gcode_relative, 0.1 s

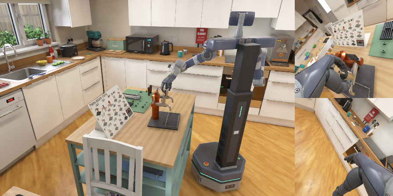R 330 -404 256, 0 0 -100, 100 0 0, 96, tips 15 -12 123, 21 106 124, 4 106 125, -13 107 122, -28 104 102. L 2 596 247, 1 -1 -100, 33 -94 1, 41, tips 15 -18 124, 23 -74 126, 7 -75 126, -10 -40 65, -22 -39 59. Base. Camera -1458 1060 877, 89 -18 -42, -20 -98 0

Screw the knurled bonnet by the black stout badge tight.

T2 G91 G1 X-0.4 Y-0.2 Z0.1 A0.1 B0.1 C10.3 S41.3
